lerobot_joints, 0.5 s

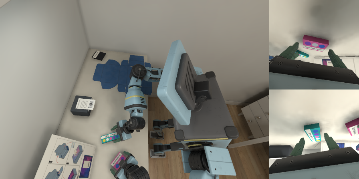R joints 129 0 -100 99 56 -76 84, 517 118 37, 59 17 -79, -37 93 -7, 67. L joints 135 76 -107 133 -106 54 -153, 470 260 35, 45 -32 -84, 58 82 0, 102. Torso joints 331. Base. Camera 470 298 863, -7 -55 -83, -99 -5 11
{"right_j1.pos": 128.8, "right_j2.pos": -0.1, "right_j3.pos": -100.0, "right_j4.pos": 99.0, "right_j5.pos": 56.5, "right_j6.pos": -76.4, "right_j7.pos": 83.6, "right_grip.pos": 61, "left_j1.pos": 135.1, "left_j2.pos": 75.6, "left_j3.pos": -107.0, "left_j4.pos": 133.4, "left_j5.pos": -105.5, "left_j6.pos": 54.2, "left_j7.pos": -152.6, "left_grip.pos": 93, "t1.pos": 331.1, "forward.pos": 0.0, "left.pos": 0.0, "turn_left.pos": 0.0}

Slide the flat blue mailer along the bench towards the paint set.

{"right_j1.pos": 131.6, "right_j2.pos": 12.5, "right_j3.pos": -95.2, "right_j4.pos": 110.4, "right_j5.pos": 67.5, "right_j6.pos": -81.6, "right_j7.pos": 83.1, "right_grip.pos": 61, "left_j1.pos": 144.1, "left_j2.pos": 64.3, "left_j3.pos": -105.3, "left_j4.pos": 126.3, "left_j5.pos": -92.2, "left_j6.pos": 68.2, "left_j7.pos": -141.2, "left_grip.pos": 93, "t1.pos": 333.9, "forward.pos": -0.2, "left.pos": -0.2, "turn_left.pos": 0.0}
